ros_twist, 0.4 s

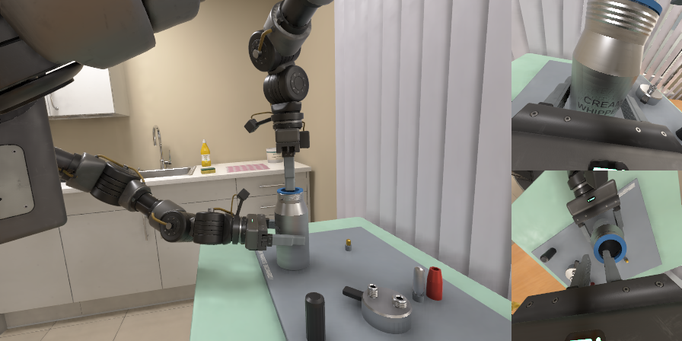R 516 -286 219, 0 0 -100, 92 40 0, 24. L 545 -282 91, 55 -83 -12, -84 -55 0, 79. Base. Camera 12 -521 339, 83 53 -16, 53 -84 -6

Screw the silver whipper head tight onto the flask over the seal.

right_twist: {linear: {x: -0.057, y: -0.165, z: -0.024}, angular: {x: 0.00, y: 0.02, z: -0.39}}
right_gripper: {position: 0.052}
left_twist: {linear: {x: 0.000, y: 0.000, z: 0.000}, angular: {x: 0.00, y: 0.00, z: 0.00}}
left_gripper: {position: 0.069}
cmd_vel: {linear: {x: 0.000, y: 0.000}, angular: {z: 0.000}}
